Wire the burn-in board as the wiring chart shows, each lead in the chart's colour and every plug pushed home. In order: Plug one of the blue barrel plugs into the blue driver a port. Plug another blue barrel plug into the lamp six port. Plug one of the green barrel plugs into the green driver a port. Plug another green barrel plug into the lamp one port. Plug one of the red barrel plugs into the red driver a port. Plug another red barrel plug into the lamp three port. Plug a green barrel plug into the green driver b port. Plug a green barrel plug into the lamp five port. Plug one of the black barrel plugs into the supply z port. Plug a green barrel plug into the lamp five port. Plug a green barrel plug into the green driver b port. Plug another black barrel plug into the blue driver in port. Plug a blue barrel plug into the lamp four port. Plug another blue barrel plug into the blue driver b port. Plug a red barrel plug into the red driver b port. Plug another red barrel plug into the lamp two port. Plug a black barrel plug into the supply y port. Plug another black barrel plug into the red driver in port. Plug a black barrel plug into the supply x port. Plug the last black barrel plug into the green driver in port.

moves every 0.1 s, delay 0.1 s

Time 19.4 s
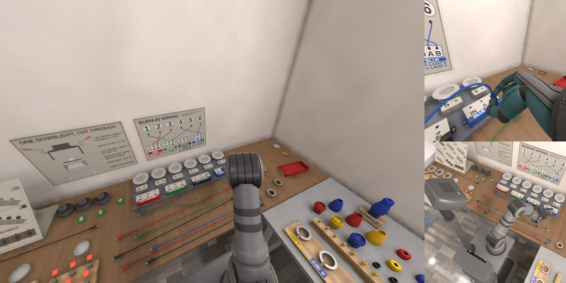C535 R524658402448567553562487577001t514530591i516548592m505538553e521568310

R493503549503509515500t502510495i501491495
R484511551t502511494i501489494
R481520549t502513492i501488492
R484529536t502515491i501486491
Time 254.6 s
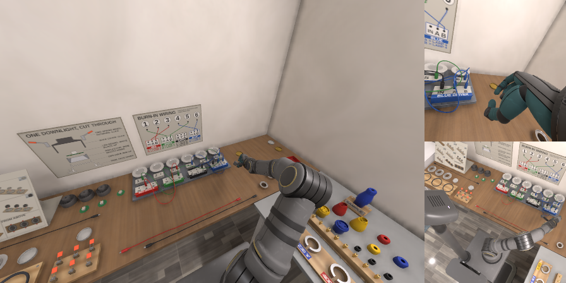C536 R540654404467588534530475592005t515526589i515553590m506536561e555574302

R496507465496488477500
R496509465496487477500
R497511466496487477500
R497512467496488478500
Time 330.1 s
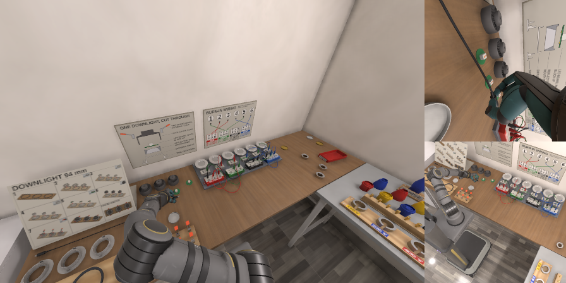C535 R450676366550584523458500591002t514528590i516548591m506538553e466586278

R537454497506510513500t502509496i502491495
R540453497507513516500t502511495i502490494
R542455499508514518500t502513493i501488492
R545459501508515519500t502514492i500487491
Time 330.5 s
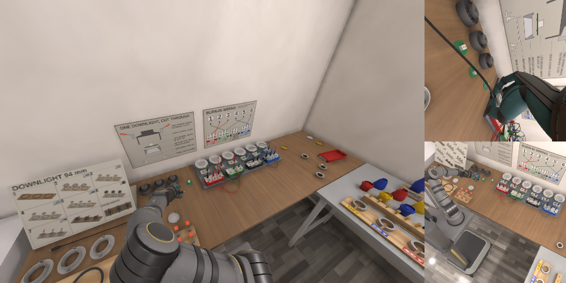C535 R460663366542588524466491594001t515528590i518547591m506538553e473576272

R549467507508516519500t503516491i501485490
R552476513508516519500i502485489
R555486519508516519500t503517490
R556492523508516519500t502515491i503486490
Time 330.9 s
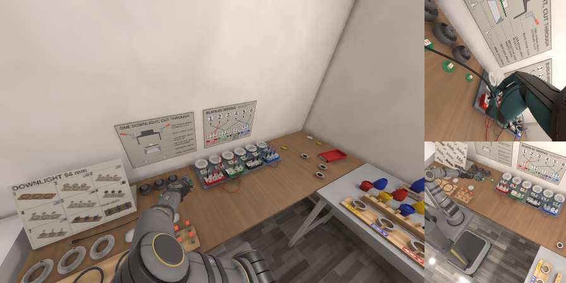C535 R474652367527593526485477596002t515528590i515547592m506538553e478571265

R557497525508515519500t501511494i502490493m500501499
R557499526509515519500t500507497i501493496
R557500526509515519500
R557499527509516519500t501507497e493509537
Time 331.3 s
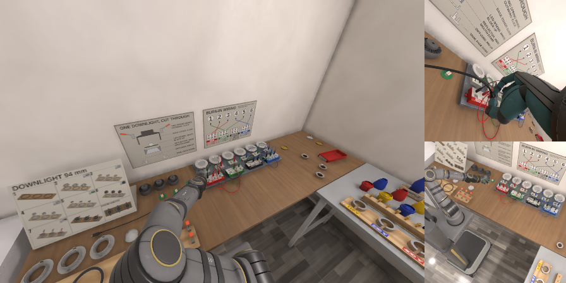C535 R490650375512594531507468595002t515528590i517547591m506538552e476573270

R557500527509516520500e498507542
R557500527509516520500e503505546
R557501526509515520500e509503548
R557500526508515519500e515501549
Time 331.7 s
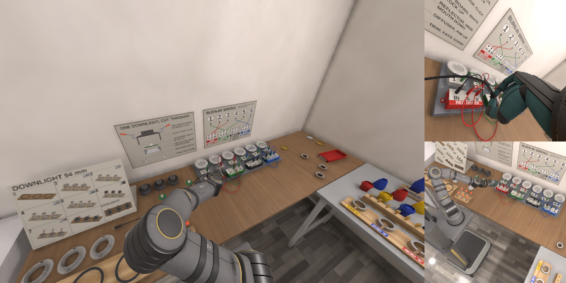C535 R507650383498592539530464588002t515528590i515547591m506538552e474575282

R557500526508515519500
R557500526508515519500
R556500526509515519500
R556500526509516520500t501508496i502492495m500499501e531503544
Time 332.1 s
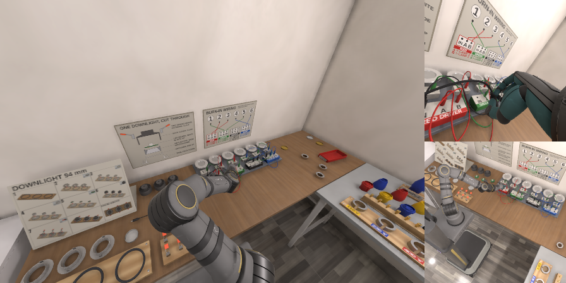C535 R524650391486587548551465579002t515528590i515547591m506538552e480575297

R556500526509516520500t501510495i502491494e533505541
R556500526508516520500t501512494i502489493e535506539
R556500526508515519500t502514493i502488492
R556500526509515519500t502515491i502486490
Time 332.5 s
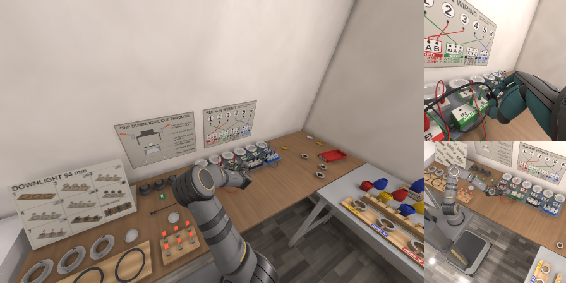C535 R541650400478578558570471565002t515528590i516547591m506538553e490576311

R556500525509515519500t502517490i502485489
R556500526509516519500e541510527
R554500528508516519500t503517490e541512525
R550500532508515519500e539515523
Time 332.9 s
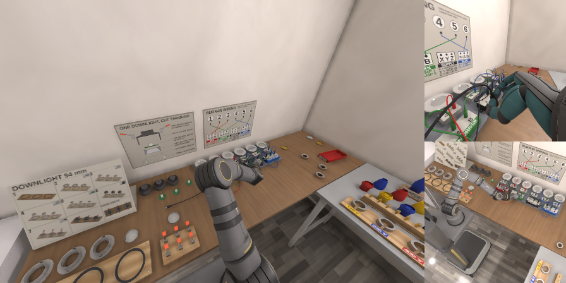C535 R558650408473567569584482550002t514528590i516547591m506537553e502578320

R536500542507512516500e533519521
R519501552505509512500
R499504560503506507500
R485510561
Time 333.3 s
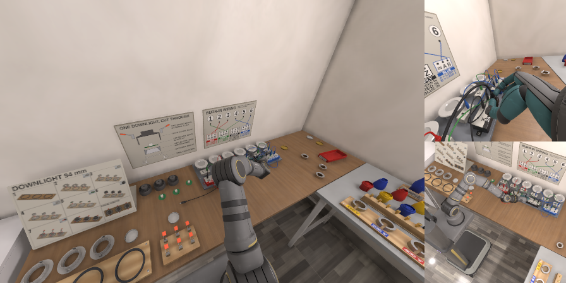C535 R571650421472556578593495537002t515528590i516547591m506538553e514584327

R481525550
R483540536
R488547521
R493545510e492543510
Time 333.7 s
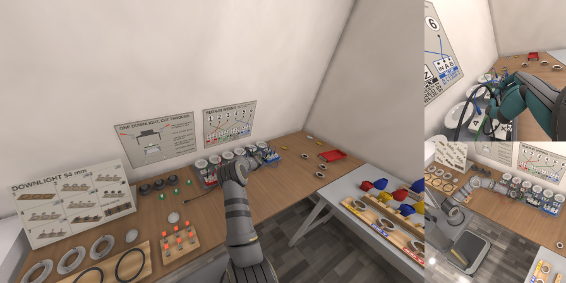C535 R567655436473554579594497534002t515528591i516547591m506538553e517595333

R496536504
R498527501t501513493i502488492
R498516500t501511495i502490495m500501499
Rt500509496i501491496
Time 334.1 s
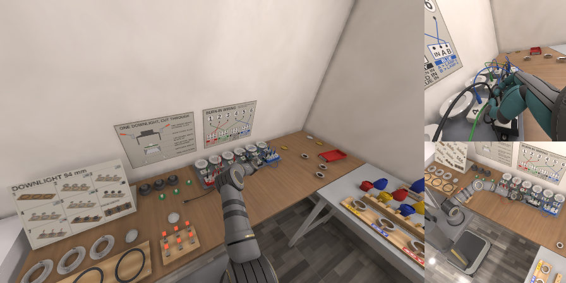C535 R566668439473554579594497534002t515528591i516547591m506538553e515607335

R499503500t501509496
R500501500
hold
hold
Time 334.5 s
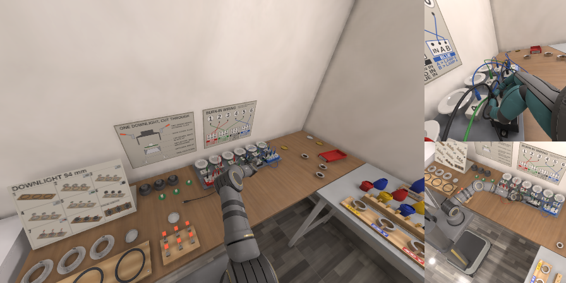C535 R565670439473554579594497534002t514528591i515548592m506538552e515609336

R502503500501500502500
R503505500502499503500
R504507500
R502507500
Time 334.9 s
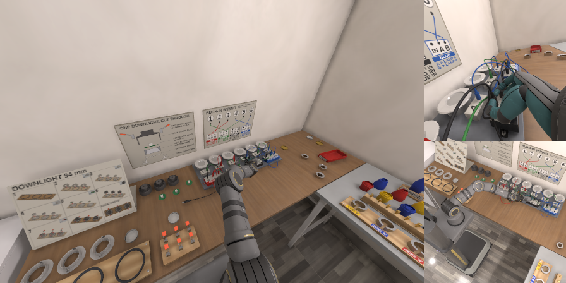C535 R566671439472553580594498534002t514528591i515547592m506538552e516609336

R501507499500500501500
R500507499
R500506500
R500504500
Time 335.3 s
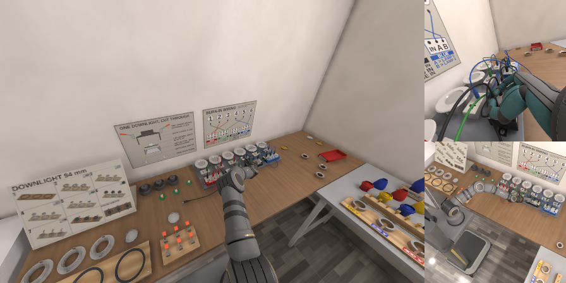C535 R566673439471552580594499535002t514528591i515547592m506538552e517611336

R500503500
Rt501512494i502489493m500499501
Rt502514493i503487492
Rt501515492i502486491
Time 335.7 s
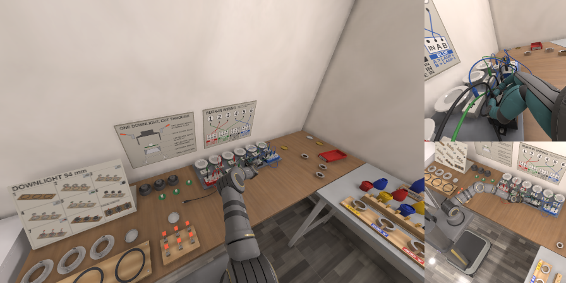C535 R566674440471552580594499535002t515528591i516547592m506538552e517612337

R500501500t502517490i502485489
Rt502519489i503483488
Rt503521487i504481486
R500502500500500498500t503522485i505480484
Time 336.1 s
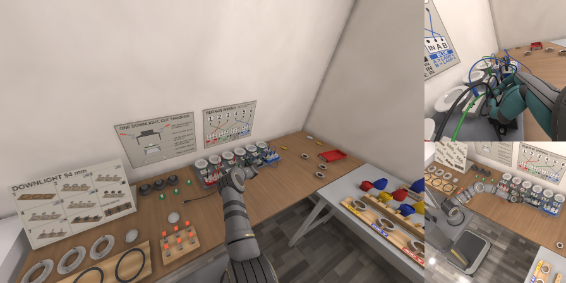C535 R566674440471552580594499535001t514528591i515547592m506537553e517612337

R500503500501500496500
R500504500i505479484
R500506500
R499507500
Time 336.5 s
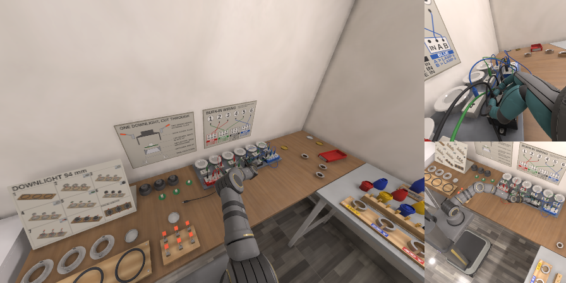C535 R566674440472552580594496535001t515528591i515547592m506537553e516613337

R499509500
R499510500
R499511500
R499512500
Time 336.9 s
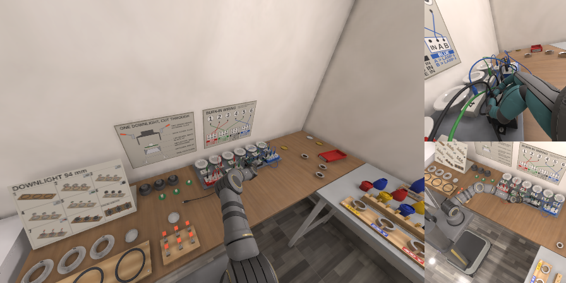C535 R566675440472552581594495535001t515529591i515548593m506537553e516615337

R499512500
hold
Rt501522486i505478483
R499505500
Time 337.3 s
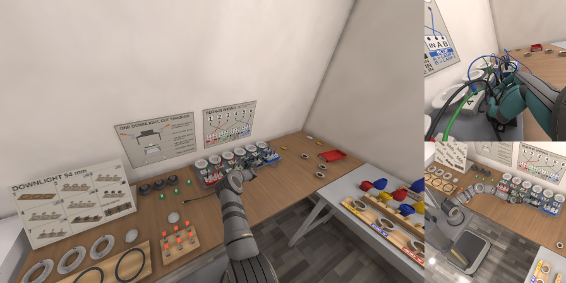C535 R566677440472552581594495535001t517529590i515548593m506538553e516616337

R500503500
R500502501
hold
hold
hold
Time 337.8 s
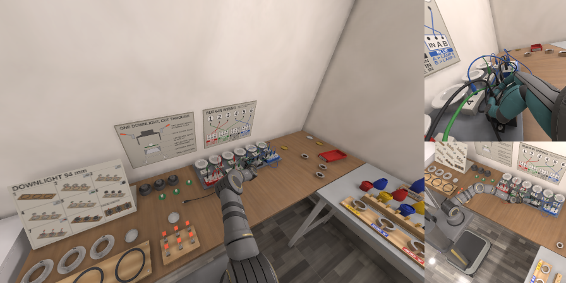C535 R566677440472552581594496535001t517529591i515548593m506537553e516615337

R500501500i505479483
Rt500517490i503484488m500500502
R500500500t499505497i501497496m500499506
R501498499t498495501i499507499
R503490494t497493501i498508499m500500505
R505479488t497492502i498509500m500500505
R506464481t498496500i499504500e491463494
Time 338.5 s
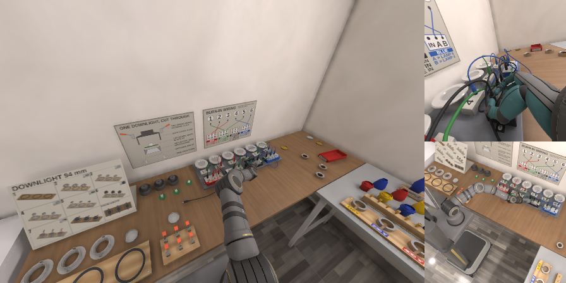C535 R567676438473553581594496535006t515526591i515553592m506537559e516614336

R505453476t500499499i500501500e490452490
R502445470499497499500i500499500e490444485
R495443465498493498500t501501499
R484449460497487496500
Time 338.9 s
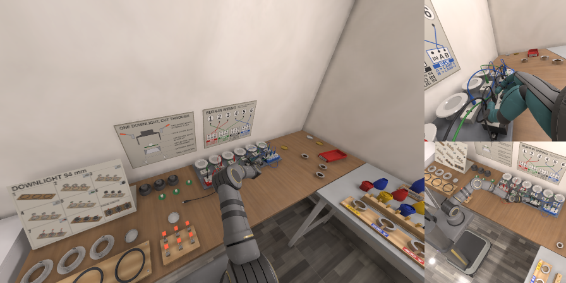C535 R568663432473553581594495535012t514522591i514556592m506536562e513601334

R471459456496482495500
R458472456495479495500e488451469
R449482457495477494500e486460469
R442491460495476494500e484468471
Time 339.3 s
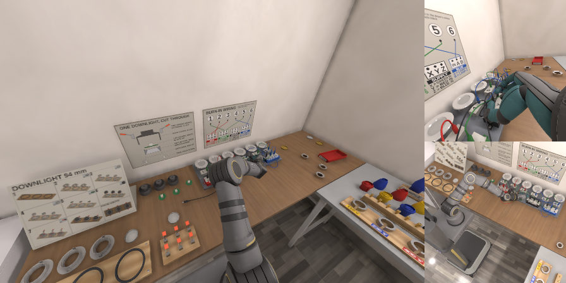C535 R561649420463557574587492549011t515523590i514556592m506536562e510583326

R438497463495476494500e485473472
R436502466495476494500e486478474
R436505468495476494500e487481476
R435508470495476494500e487485477
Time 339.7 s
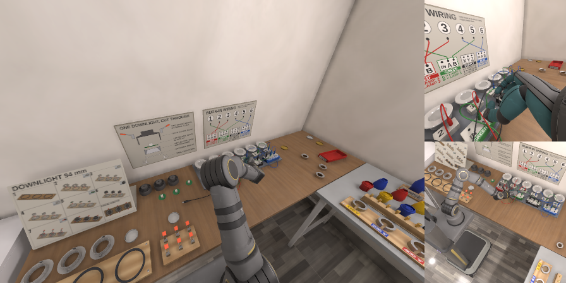C535 R543648407451563560572490569011t515523590i514556592m506536562e505574317

R435510471495476494500e488487479
R435511472495476493500e488489480
R434512472495476493500e488491481
R435514472495476494500e488493483
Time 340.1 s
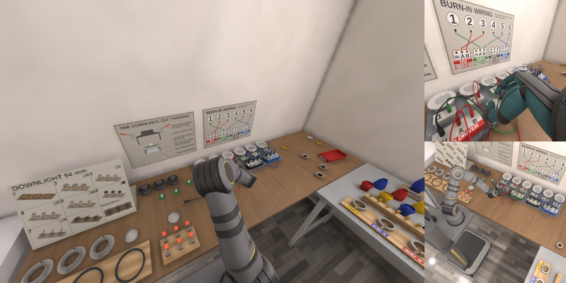C535 R522650398443569544552489585011t515523590i514556592m506536562e501570310

R435516473495476494500e488496485
R436517473495477494500e487498487
R437519473495477494500e486500489
R438521473495477494500e485502491
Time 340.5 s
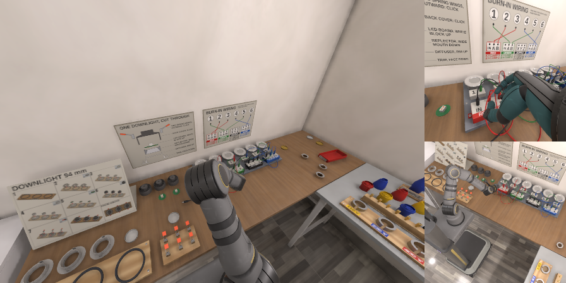C535 R502655388439575525528491596011t515523590i514556592m506536562e497568305

R439524472495476493500e484506494
R440527472495476493500e482510496
R443531472495477494500e479514499
R448536474496480495500
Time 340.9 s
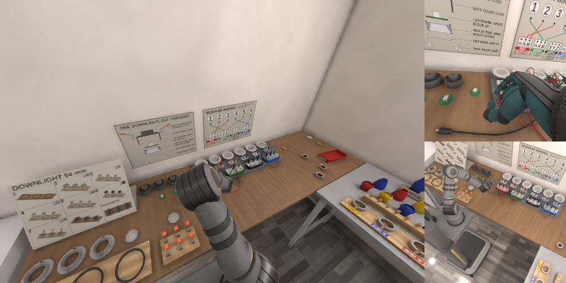C535 R483663379441581506503495600011t515523590i514556592m506536562e492569303

R454540476497484496500
R465540481498489497500
R476537486
R487531492
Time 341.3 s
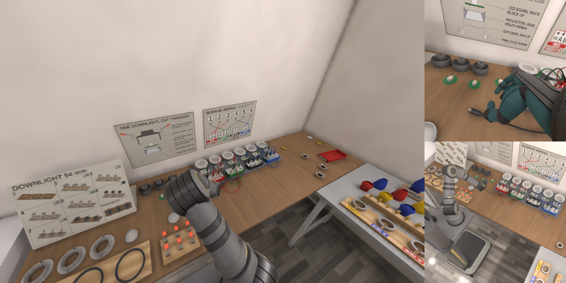C535 R468674371446584492484499599011t515523590i514556592m506536562e485576304

R494524496
R498516498
hold
R500503500
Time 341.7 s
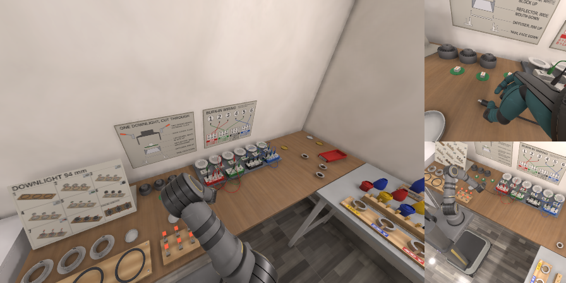C535 R464683368447584490481500598011t515523590i514556592m506536562e481581306

hold
hold
R500507501500496500500e496509504
R498513501499493500500
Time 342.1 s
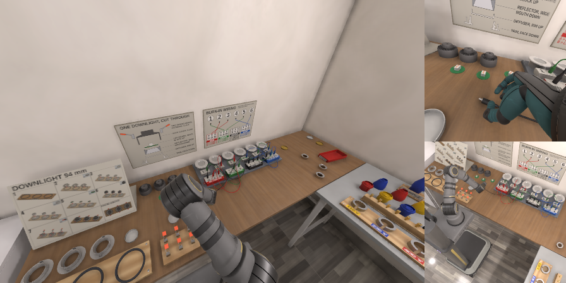C535 R464684369447584490481500598011t515523590i514556592m506536562e481582307

R498516501499493500500
R499514501
R500511500
R500509500
